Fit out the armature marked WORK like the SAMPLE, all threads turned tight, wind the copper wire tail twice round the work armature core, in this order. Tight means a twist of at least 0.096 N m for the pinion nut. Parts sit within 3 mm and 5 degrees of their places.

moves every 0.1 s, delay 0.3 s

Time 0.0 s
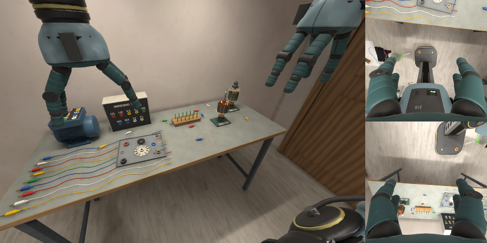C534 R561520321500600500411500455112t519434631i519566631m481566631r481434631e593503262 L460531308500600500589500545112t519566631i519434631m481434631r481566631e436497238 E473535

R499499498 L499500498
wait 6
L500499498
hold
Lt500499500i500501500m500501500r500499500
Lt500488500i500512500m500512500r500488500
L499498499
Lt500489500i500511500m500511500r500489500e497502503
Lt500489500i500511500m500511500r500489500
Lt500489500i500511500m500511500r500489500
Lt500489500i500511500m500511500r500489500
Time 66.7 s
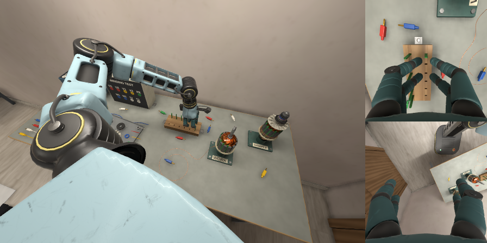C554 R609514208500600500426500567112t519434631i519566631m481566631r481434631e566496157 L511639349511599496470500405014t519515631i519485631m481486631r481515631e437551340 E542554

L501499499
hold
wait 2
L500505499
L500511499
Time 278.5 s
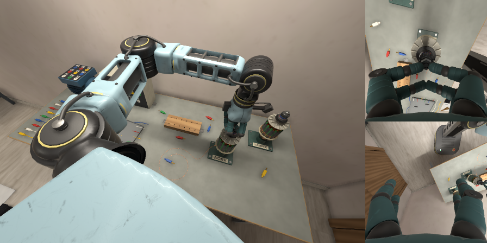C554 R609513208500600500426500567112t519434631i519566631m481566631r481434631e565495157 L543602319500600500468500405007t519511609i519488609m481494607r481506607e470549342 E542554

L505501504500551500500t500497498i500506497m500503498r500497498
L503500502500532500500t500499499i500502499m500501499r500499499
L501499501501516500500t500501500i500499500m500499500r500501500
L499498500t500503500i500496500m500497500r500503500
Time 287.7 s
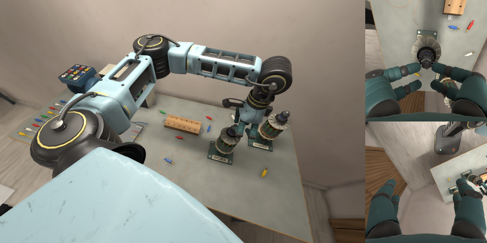C554 R609513208500600500426500567112t519434631i519566631m481566631r481434631e565495157 L552601318500600500501500600016t519516609i519484609m481484609r481516609e479548340 E542554

L494502507500451500500t500495500i500505500m500505500
L496501503500469500500t500495500i500505500m500505500r500495500
L497502501t500501500i500501500m500505500r500495500
Lt500501499i500500499m500505500
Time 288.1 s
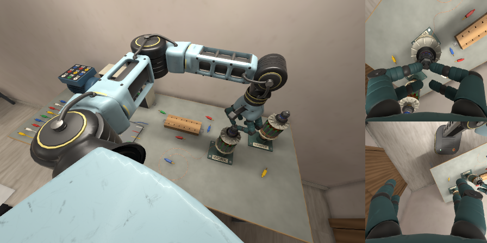C554 R609513208500600500426500567112t519434631i519566631m481566631r481434631e565495157 L551602321500600500438500578009t519512609i519487609m481488609r481512609e477548341 E542554

Lm500505500r500495500
Lt500498499i500502499m500501499r500500499
L499501499500503500500t500496499i500504498m500502497r500498497
L500501498500515500500t500495498i500507496m500504495r500496495
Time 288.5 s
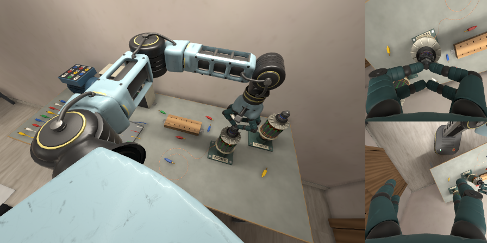C554 R609513208500600500426500567112t519434631i519566631m481566631r481434631e565495158 L551602321500600500423500564008t518512608i519488608m481494609r481507609e477548341 E542554

L502501496500531500500r500495496
L503501493500548499500
L503501490500561499500r500496498
L501501488500568499500
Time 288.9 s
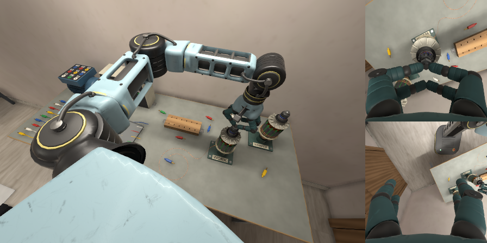C554 R609512208500600500426500567112t519434631i519566631m481566631r481434631e565495158 L551602321499600500434500575007t519511609i519488608m481494607r481507607e477548341 E542554

L499501488500571500500
L497501488500571500500
L495501488500571500500
L492501489500571499500e497500501
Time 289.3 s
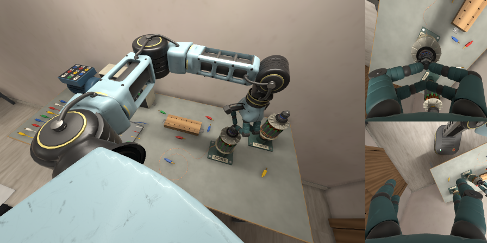C554 R609513208500600500426500567112t519434631i519566631m481566631r481434631e565495157 L552602318500600500505500600007t519511609i519488608m481494607r481506607e479548340 E542554

L490501491500571499500e496498501
L489501493500571500500
L488501495499571500500
L487501498499571500500
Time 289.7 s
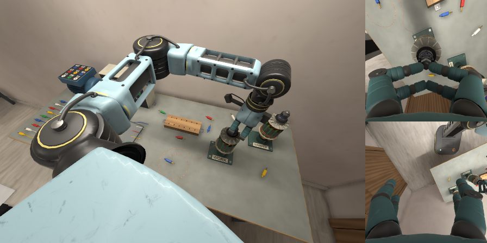C554 R609513208500600500426500567112t519434631i519566631m481566631r481434631e565495157 L550602314500600500579500562007t519511609i519488608m481494607r481506607e478549340 E542554

L487501500499571500500
L487501502500571500500
L488501505500570500500
L490501507500570500500
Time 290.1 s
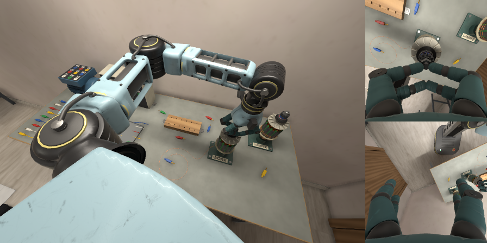C554 R609513208500600500426500567112t519434631i519566631m481566631r481434631e565496157 L547603313500600500598500481007t519511609i519488608m481494607r481506607e475549341 E542554

L491501508500571500500
L494501510500571500500e493497500
L496501510500571501500
L498501511500571501500
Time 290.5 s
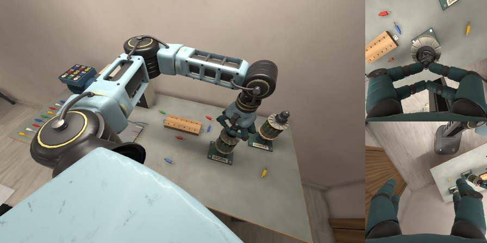C554 R609513208500600500426500567112t519434631i519566631m481566631r481434631e565495157 L544603316501600500550500414007t519511609i519488609m481494607r481506607e472550342 E542554

L501501511500571500500
L503502510500571500500
L505502508500569500500
L506501506500561500500
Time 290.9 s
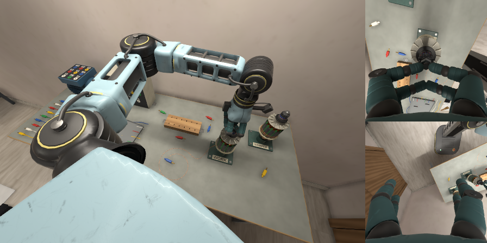C554 R609512208500600500426500567112t519434631i519566631m481566631r481434631e565495158 L543602319500600500478500402007t519511609i519488609m481494607r481506607e470548342 E542554

L505501504500551500500t500497498i500505497m500503498r500497498
L503500502501533500500t500499499i500502499m500501499r500499499
L501499501t500501500i500499500m500499500r500501500
L499498500t500503500i500496500m500497500r500503500
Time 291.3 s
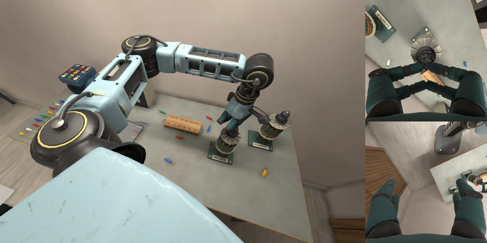C554 R609512208500600500426500567112t519434631i519566631m481566631r481434631e565495158 L545602322500600499412500453007t519511609i519488609m481494607r481506607e471549342 E542554

L498497499500499500500t500505500i500495500m500495500r500505500
L496497498500486500500t500503500i500497500m500492500r500507500
L494498497500470500500t500502500m500493501r500506501
L493499495500453500500r500505501e495498501
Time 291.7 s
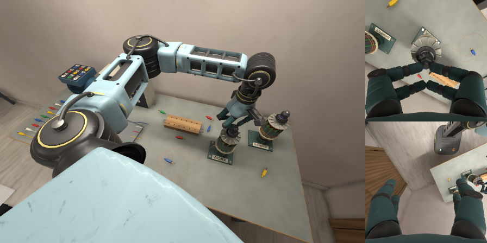C554 R609512208500600500426500567112t519434631i519566631m481566631r481434631e565495157 L546602322500600500406500465012t518514609i519486609m481491607r481509607e472549342 E542554

L492499493500441500500r500503501e495498501
L493500491500434500500e497497500
L494500490500431500500m500499501r500501501e500499500
L497500489500430500500e501500500
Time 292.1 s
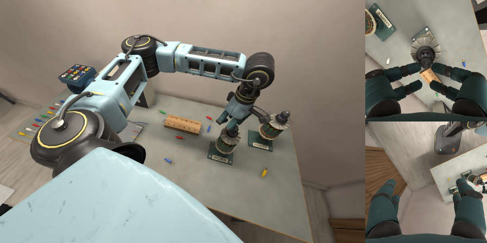C554 R609513208500600500426500567112t519434631i519566631m481566631r481434631e565495157 L544602321500600500434500425015t518516609i519484609m481485608r481515608e471549342 E542554

L499499489500430500500e504498499
L501500489500431500500
L503499489500431500500
L506499490500430500500
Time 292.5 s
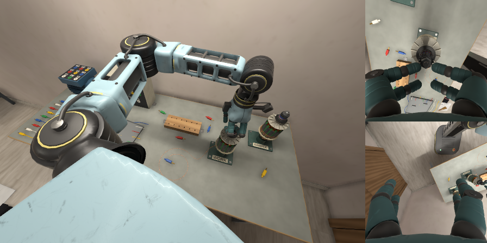C554 R609513208500600500426500567112t519434631i519566631m481566631r481434631e565496157 L543602317500600500513500401016t518516609i519484609m481484609r481516609e471549342 E542554

L507499492500430500500
L508500494500430500500
L509500497500431499500
L510500499500431499500
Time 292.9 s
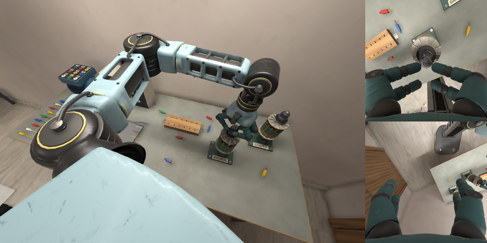C554 R609512208500600500426500567112t519434631i519566631m481566631r481434631e565495157 L545601314500600500584500445016t518516609i519484609m481484609r481516609e474548342 E542554

L510499501500431500500
L509499503500430500500e510496497
L508500506500430500500
L506500508501431500500
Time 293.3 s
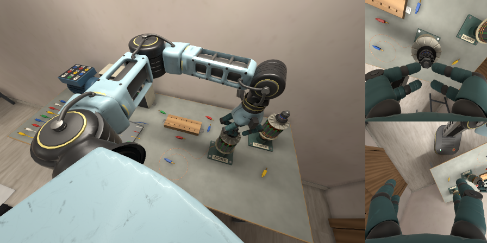C554 R609512208500600500426500567112t519434631i519566631m481566631r481434631e565495157 L549601313500600500596500527016t518516609i519484609m481484609r481516609e477548341 E542554

L504500509500431500500
L502499510500431500500
L500500510500430500500
L498501511500430500500
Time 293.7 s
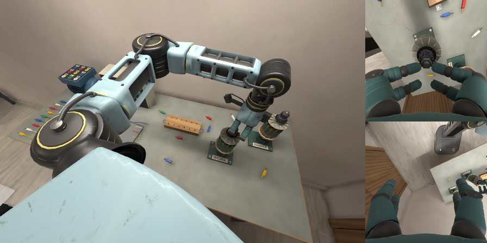C554 R609513208500600500426500567112t519434631i519566631m481566631r481434631e565496157 L551602315500600500552500585016t518516609i519484609m481484609r481516609e479548340 E542554

L496502510500432500500t500495500i500505500m500505500r500495500
L495503509500440500500e496498501
L494503506500451500500m500505500r500495500
L496501503500469500500t500501500i500505500m500505500r500495500
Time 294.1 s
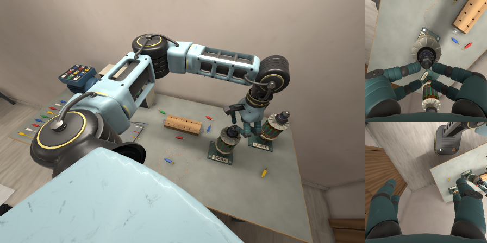C554 R609513208500600500426500567112t519434631i519566631m481566631r481434631e565496157 L552602319500600500469500595015t518516609i519485609m481484609r481516609e478548340 E542554

L497501501t500501500i500499500m500505500r500495500
Li500499500m500505500r500495500
Lm500505500r500495500
Lt500499499i500503499m500501498r500499498
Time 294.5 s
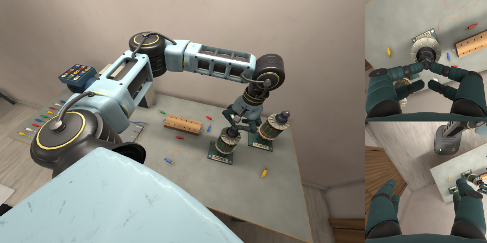C554 R609513208500600500426500567112t519434631i519566631m481566631r481434631e565495158 L551602321500600500424500565008t518513609i519489609m481491609r481509609e477547341 E542554

L499501499501504500500t500497498i500507497m500504496r500496496
L501501497501521500500t500497499i500506498m500503497r500497497
L502501495500541500500m500503497r500497497
L502501492500557500500i500506497m500504497r500496497
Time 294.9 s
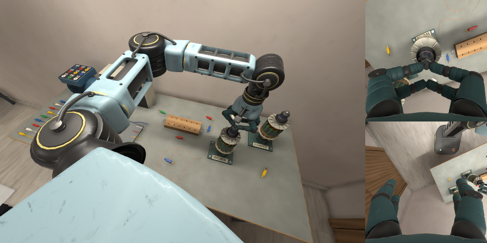C554 R609513208500600500426500567112t519434631i519566631m481566631r481434631e565495157 L551603321500600500424500564008t518512608i519489608m481493609r481507609e477547341 E542554

L502501490500565500500t500496498
L500501489500569499500i500507496m500505497r500495497
L498501489500570499500
L496501489500570500500t500495497i500509495m500506496r500494496
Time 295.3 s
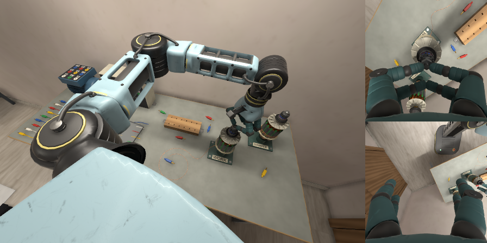C554 R609513208500600500426500567112t519434631i519566631m481566631r481434631e565495158 L552603319499600500473500596007t518512608i519489608m481494608r481506608e478548341 E542554

L494501490500570500500
L492501491500570500500t500494496i500510494m500507495r500493495
L490501493499570500500e493498502
L489501495499570500500t500493496i500511493m500508494r500492494
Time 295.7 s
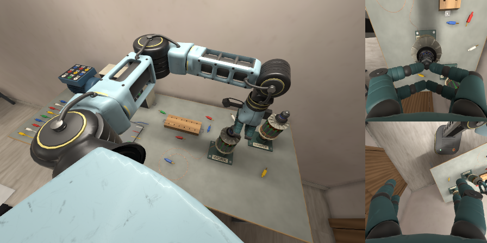C554 R609513208500600500426500567112t519434631i519566631m481566631r481434631e565495158 L552603316500600501545500589007t518512608i519489608m481494608r481506608e479548340 E542554

L488501497499570500500
L488501499500570500500t500492495i500512492m500509493r500491493
L488501501500570500500
L489501503500570500500
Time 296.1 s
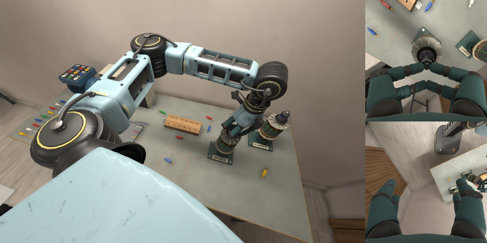C554 R609513208500600500426500567112t519434631i519566631m481566631r481434631e565495158 L548603313500600500599500514007t518512608i519489609m481495608r481506608e477548341 E542554

L490501505500569500500
L491501507499567500500
L493501507499562500500
L495501506500548500500e494498501
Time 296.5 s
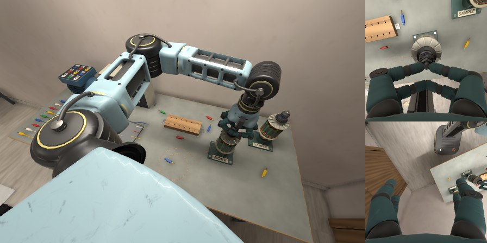C554 R609513208500600500426500567112t519434631i519566631m481566631r481434631e565495157 L545603314500600500583500444007t519512608i519489609m481495608r481506608e474548342 E542554

L497501504500535500500
L498501503500528500500
L498501503500528500500
L498501503500530500500
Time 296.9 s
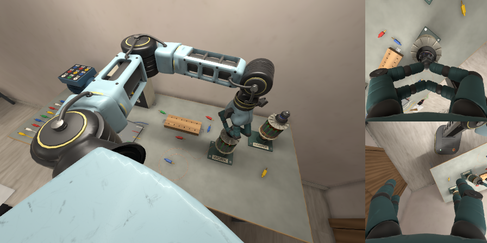C554 R609513208500600500426500567112t519434631i519566631m481566631r481434631e565495157 L543603317500600500524500403007t519512608i519489609m481495608r481506608e470548342 E542554

L498501503500530500500
L499501503500527500500
L499501502500523500500
L499501501500515501500
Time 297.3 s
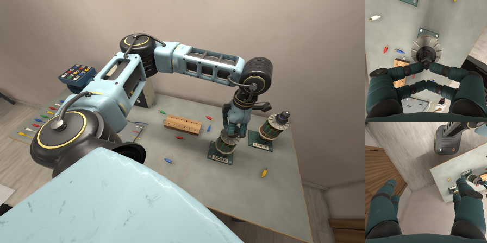C554 R609513208500600500426500567112t519434631i519566631m481566631r481434631e565495157 L543603318500600500490500400007t519512609i519489609m481495608r481506608e470549342 E542554

hold
L499502499500504500500
hold
hold
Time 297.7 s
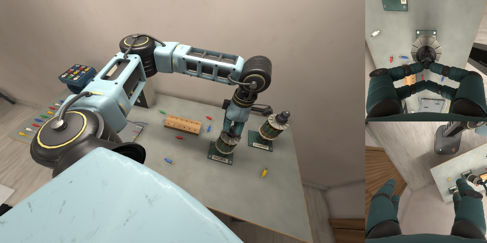C554 R609513208500600500426500567112t519434631i519566631m481566631r481434631e565495157 L543603319500600500471500404008t519512609i519489609m481495608r481506608e470549342 E542554

L499500500500500500500
hold
hold
hold
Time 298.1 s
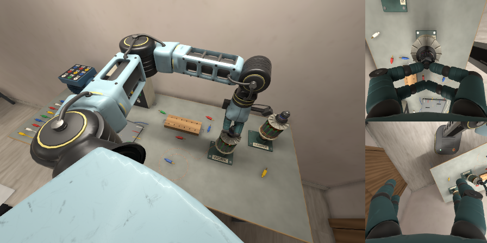C554 R609513208500600500426500567112t519434631i519566631m481566631r481434631e565495157 L543603319501600500470500405008t519512609i519489609m481495608r481506608e470549342 E542554

Lt500493495i500511492m500507494r500492494
L499500499t500497498i500505497m500503498r500497498
L499501499500502501500t500501500i500499500m500499500r500501500
Lt500503500i500497500m500496500r500504500
Lt500505500i500495500m500494500r500506500
Lt500509500i500491500m500488500r500512500
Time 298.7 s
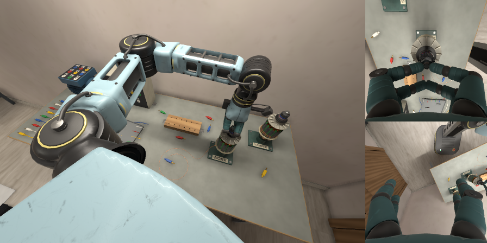C554 R609513208500600500426500567112t519434631i519566631m481566631r481434631e565495157 L543603319500600500470500405008t519512609i519489609m481494608r481506608e470549342 E542554

Lt500504500i500491500r500510501
Li500496500m500492501
hold
Li500501500
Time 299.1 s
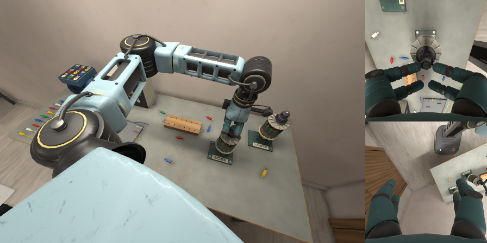C554 R609513208500600500426500567112t519434631i519566631m481566631r481434631e565495157 L543603319499600500469499405023t518520609i519481609m481484608r481516608e470549342 E542554

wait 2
L499499499
L499496499
L499493499
L498486500
L498479500
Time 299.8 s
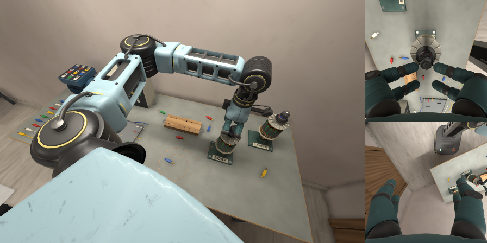C554 R609513208500600500426500567112t519434631i519566631m481566631r481434631e565495157 L543603319499600500469499405023t518519609i519480609m481481609r481519609e470549342 E542554

L498477500
L499481499
L499488499
hold
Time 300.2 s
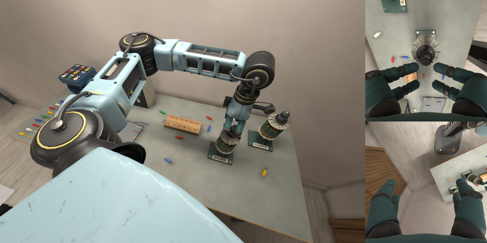C554 R609513208500600500426500567112t519434631i519566631m481566631r481434631e565495157 L543599319500600500469499405022t518519609i519480609m481481609r481519609e470547342 E542554

L499498500
hold
hold
Lt500501502i500499502m500499502r500501502
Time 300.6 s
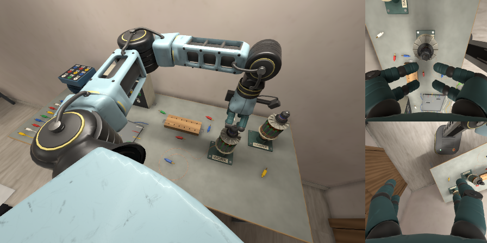C554 R609513208500600500426500567112t519434631i519566631m481566631r481434631e565495157 L543594319500600500469499405022t518519609i519480609m481481609r481519609e470545342 E542554

Lt500509511i500492511m500492511r500509511
Lt500523520i500475521m500475521r500525521
Lt500538519i500466520m500466520r500535520
Lt500537511i500463512m500463512r500537512
Li500476504m500476504r500524504
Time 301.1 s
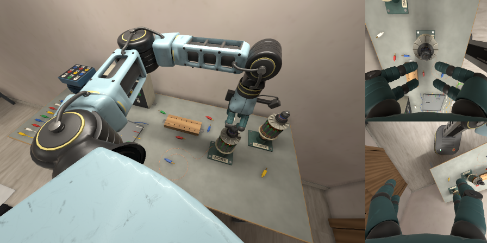C554 R609513208500600500426500567112t519434631i519566631m481566631r481434631e565495157 L543594319499600500469499405040t519529620i519472619m481472620r481527619e470545342 E542554

Li500485500m500485500r500515500
hold
hold
L497500500500496500500t500491500i500510500m500509500r500490500
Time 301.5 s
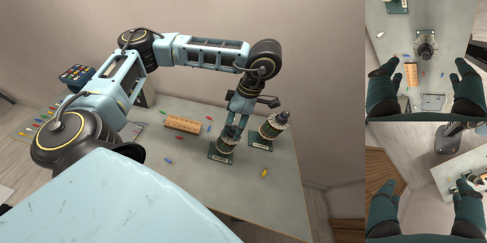C554 R609513208500600500426500567112t519434631i519566631m481566631r481434631e565495157 L543594319499600500469499405112t519565631i519437632m481437632r481563632e470545342 E542554

L495501500501490500500t500488500i500512500m500512500r500488500
L492503500501482500500t500489499i500511499
L489504500500474501500t500490499i500510499m500510499r500490499
L485506500500464501500t500489499i500511499m500510499r500490499
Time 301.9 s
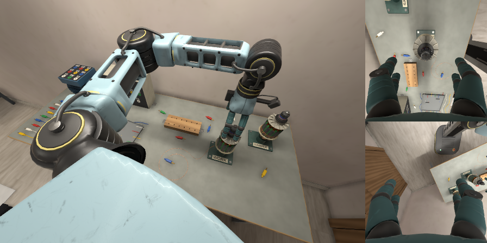C554 R609513208500600500426500567112t519434631i519566631m481566631r481434631e565495157 L542594319499600500473500404101t519558632i519442632m481441632r481558632e470545342 E542554

L482507500500455502500t500488500i500512500m500510500r500489500
L479508501500448502500t500487500i500512500m500511500r500489500
L478508501499445502500t500487500i500513500m500512500r500488500e479501502
L477509501499443502500t500489500i500512500m500511500r500489500e478500501
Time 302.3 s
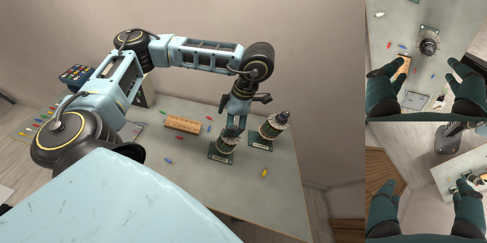C554 R609513208500600500426500567112t519434631i519566631m481566631r481434631e565495157 L538596319498600500514500401075t519545631i519454631m481453631r481547631e466546343 E542554

L477510500498443502500t500495500i500505500m500511500r500490500
L478511499498442502500t500497500i500505500m500505500r500495500
L481511498498442501500t500499500i500501500m500501500r500499500
L484514497498442501500t500495499i500508499m500506499r500494499
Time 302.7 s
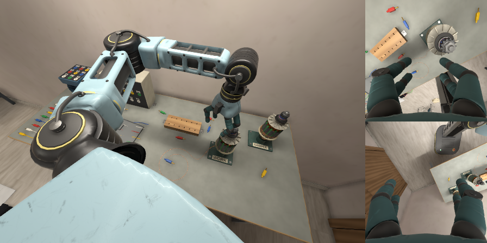C554 R609513208500600500426500567112t519434631i519566631m481566631r481434631e565495157 L530599320497600497574500432049t519531631i519467631m481465631r481534631e458547343 E542554

L487516495498443501500t500499500i500501500m500501500r500499500
L489519494498443501500t500494499i500510498m500511498r500489498
L491520493498442500500t500502500i500499500m500500501r500501500e485505498
L493521492498442499500m500499500r500501500
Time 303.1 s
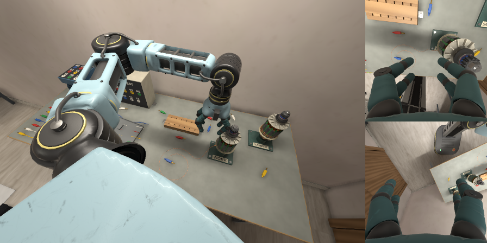C554 R609512208500600500426500567112t519434631i519566631m481566631r481434631e565495157 L525604319500600493600500497041t519528630i519471631m481470631r481530631e451549343 E542554

L493521491498442498500t500503501i500496501
L493521490498443498500
L493521491498443498500
L494521491499444498500
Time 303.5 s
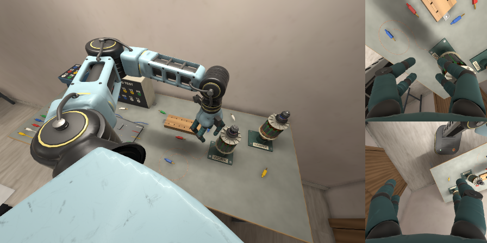C554 R609513208500600500426500567112t519434631i519566631m481566631r481434631e565495157 L523611317505600493583500556042t519529630i519471630m481471631r481529631e447551342 E542554

L494519492499447498500
L496516492499455498500e500506499
L496513494500463499500
L497510495500473499500
